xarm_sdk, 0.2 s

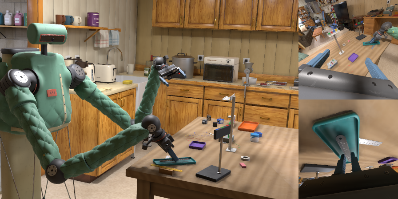R 951 -92 27, 43 42 -80, -70 72 0, 17. L 749 360 336, 77 -51 -37, -63 -65 -42, 110. Camera 1576 -1648 605, -44 88 -18, 89 45 4
right.set_servo_cartesian([950.6, -92.1, 27.4, 179.8, 36.9, -136.1])
right.set_gripper_position(130)
left.set_servo_cartesian([749.4, 360.3, 335.7, -131.9, -56.0, -86.9])
left.set_gripper_position(850)

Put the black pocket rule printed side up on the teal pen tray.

right.set_servo_cartesian([951.3, -92.2, 21.8, 179.8, 36.9, -136.6])
right.set_gripper_position(0)
left.set_servo_cartesian([749.2, 360.3, 335.8, -131.8, -55.9, -87.0])
